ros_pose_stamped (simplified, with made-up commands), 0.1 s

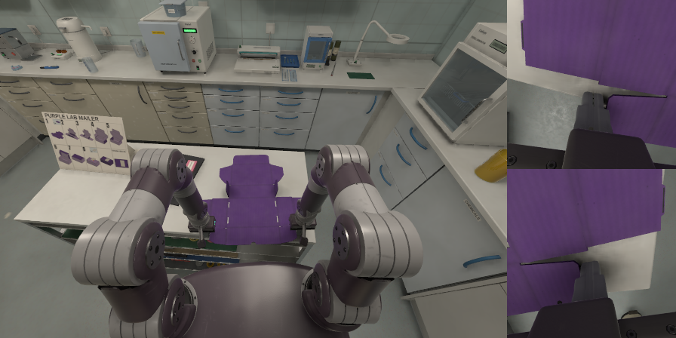R 317 -218 15, 0 -2 -100, -5 -100 2, 0. L 335 172 13, 0 2 -100, -5 -100 -3, 0. Base. Camera 19 -6 815, 63 -4 -77, -7 -100 0
right_pose: {position: {x: 0.3168, y: -0.2182, z: 0.0146}, orientation: {x: 1.000, y: -0.025, z: 0.002, w: 0.012}}
right_gripper: {position: 0.0000}
left_pose: {position: {x: 0.3346, y: 0.1723, z: 0.0129}, orientation: {x: -1.000, y: 0.025, z: -0.002, w: 0.013}}
left_gripper: {position: 0.0000}
base: {forward: 0.0000, left: 0.0000, turn_left: 0.000}

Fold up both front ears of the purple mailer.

right_pose: {position: {x: 0.3177, y: -0.2105, z: 0.0181}, orientation: {x: 1.000, y: -0.025, z: 0.003, w: 0.012}}
left_pose: {position: {x: 0.3342, y: 0.1643, z: 0.0170}, orientation: {x: -1.000, y: 0.025, z: -0.003, w: 0.013}}
left_gripper: {position: 0.0050}
base: {forward: 0.0001, left: -0.0001, turn_left: 0.000}
